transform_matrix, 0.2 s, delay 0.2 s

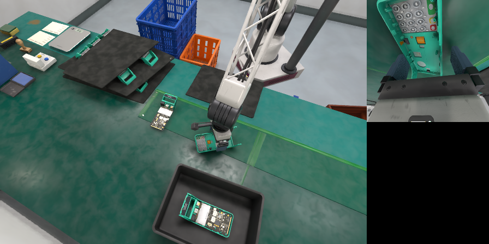R 567 494 29, 0 3 -100, -15 -99 -3, 94. Camera 810 777 740, -16 -49 -86, -94 33 -1
matrix: 0.989 -0.145 -0.004 0.567 -0.145 -0.989 0.034 0.494 -0.008 -0.033 -0.999 0.029; gripper: 0.094

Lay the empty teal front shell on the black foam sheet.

matrix: 0.988 -0.152 0.002 0.565 -0.152 -0.988 0.002 0.490 0.001 -0.002 -1.000 0.016; gripper: 0.046
